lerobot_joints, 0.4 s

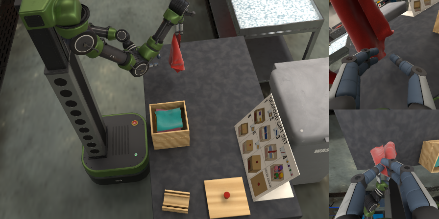R joints -28 30 107 37 -111 140, 507 79 353, 0 0 -100, 1 -100 0, 0, tips 0 -7 146, 12 1 147, -12 2 148. L joints -14 -40 122 51 -47 14, 375 83 156, 91 -23 -34, -38 -81 -45, 25, tips 0 22 145, 12 -20 146, -12 -20 147. Torso joints 717. Base. Camera 404 -1271 1566, -1 58 -81, 99 -8 -7
{"right_j1.pos": -28.2, "right_j2.pos": 30.1, "right_j3.pos": 106.6, "right_j4.pos": 37.5, "right_j5.pos": -110.7, "right_j6.pos": 139.7, "right_grip.pos": 0, "right_thumb_x.pos": 0.0, "right_thumb_y.pos": -6.5, "right_thumb_z.pos": 145.7, "right_index_x.pos": 11.5, "right_index_y.pos": 1.0, "right_index_z.pos": 146.6, "right_middle_x.pos": -11.5, "right_middle_y.pos": 2.3, "right_middle_z.pos": 147.5, "left_j1.pos": -14.0, "left_j2.pos": -40.2, "left_j3.pos": 122.3, "left_j4.pos": 51.1, "left_j5.pos": -47.0, "left_j6.pos": 14.4, "left_grip.pos": 20, "left_thumb_x.pos": 0.0, "left_thumb_y.pos": 21.6, "left_thumb_z.pos": 145.2, "left_index_x.pos": 11.5, "left_index_y.pos": -20.2, "left_index_z.pos": 146.4, "left_middle_x.pos": -11.5, "left_middle_y.pos": -20.2, "left_middle_z.pos": 146.6, "t1.pos": 716.9, "forward.pos": 0.0, "left.pos": 0.0, "turn_left.pos": 0.0}

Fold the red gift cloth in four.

{"right_j1.pos": -28.2, "right_j2.pos": 30.1, "right_j3.pos": 106.7, "right_j4.pos": 37.5, "right_j5.pos": -110.7, "right_j6.pos": 139.7, "right_grip.pos": 0, "right_thumb_x.pos": 0.0, "right_thumb_y.pos": 8.2, "right_thumb_z.pos": 138.4, "right_index_x.pos": 11.5, "right_index_y.pos": -9.9, "right_index_z.pos": 140.7, "right_middle_x.pos": -11.5, "right_middle_y.pos": -10.6, "right_middle_z.pos": 141.0, "left_j1.pos": -7.2, "left_j2.pos": -37.8, "left_j3.pos": 123.9, "left_j4.pos": 42.8, "left_j5.pos": -61.2, "left_j6.pos": 2.2, "left_grip.pos": 20, "left_thumb_x.pos": 0.0, "left_thumb_y.pos": 22.0, "left_thumb_z.pos": 144.9, "left_index_x.pos": 11.5, "left_index_y.pos": -19.9, "left_index_z.pos": 146.3, "left_middle_x.pos": -11.5, "left_middle_y.pos": -20.2, "left_middle_z.pos": 146.2, "t1.pos": 716.9, "forward.pos": 0.2, "left.pos": 0.0, "turn_left.pos": 0.0}
